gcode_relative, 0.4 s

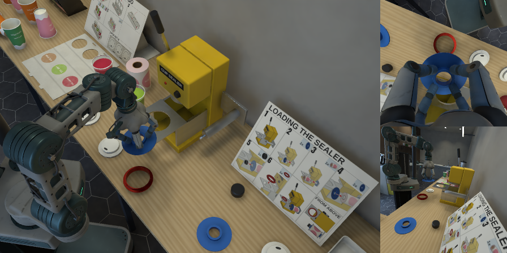R 365 237 216, 8 4 -100, -41 91 0, 45, tips 0 -32 156, 32 0 157, 0 32 157, -32 0 156. Base. Camera 624 -417 1150, -8 61 -79, 99 14 1

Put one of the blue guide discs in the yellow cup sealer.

G91 G1 X34.0 Y41.5 Z-33.2 A-1.6 B4.8 C-0.1 S30.6
